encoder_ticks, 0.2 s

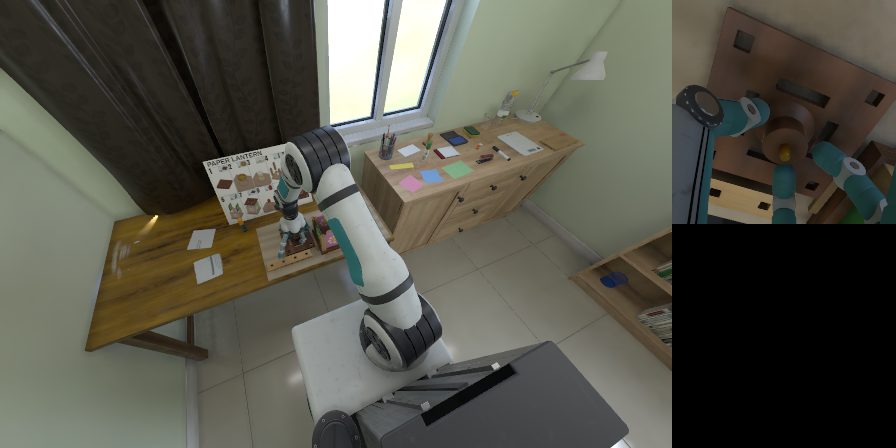R joints -12 47 99 0 33 133, 589 118 791, 0 0 -100, -51 -86 0, 44, tips 0 -30 147, 112 -36 130, 18 24 146, -17 24 147, -113 -36 129. Torso joints 683. Base. Head -22 53. Camera 12 160 1621, 55 -22 -80, -37 -93 0
1906,2586,3179,2048,2428,3561,44,0,-30,147,112,-36,130,18,24,146,-17,24,147,-113,-36,129,683,0,0,2048,1800,2653

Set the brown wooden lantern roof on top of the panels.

1906,2586,3179,2048,2427,3561,31,0,-21,147,112,-36,129,13,18,146,-14,20,146,-112,-36,129,683,0,0,2048,1800,2653
